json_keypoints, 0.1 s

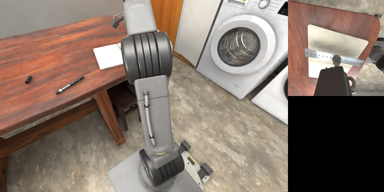R 505 -190 762, 0 0 -100, -95 -32 0, 0. Base. Head -35 50. Camera 3 108 1062, 53 -37 -77, -57 -82 0
{"arm": {"points": [504.2, -189.9, 881.6, 514.2, -187.0, 761.6, 495.2, -193.4, 761.6]}, "base": [0.0, 0.0, 0.000], "head": [-0.611, 0.873]}

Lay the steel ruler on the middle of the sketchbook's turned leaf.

{"arm": {"points": [504.1, -189.7, 854.6, 514.2, -187.0, 734.6, 495.2, -193.4, 734.6]}, "base": [0.0, -0.2, 0.000]}
